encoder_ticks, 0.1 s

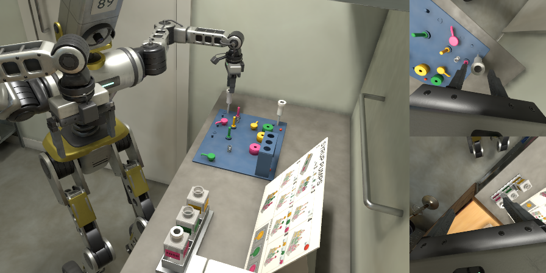R joints 144 41 -112 102 -48 98 -123, 364 -175 404, 0 0 -100, 0 100 0, 110. L joints 96 139 -94 105 -94 91 -158, 70 607 143, 0 -1 -100, -82 57 -1, 47. Torso joints 378. Base. Camera 1006 -431 920, -58 55 -60, 67 74 5
3688,2514,778,3212,1497,3164,643,110,3145,3630,978,3248,976,3088,245,47,378,0,0,2048

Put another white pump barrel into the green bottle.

3687,2515,777,3215,1496,3162,644,110,3165,3632,944,3245,955,3072,243,47,379,0,0,2048
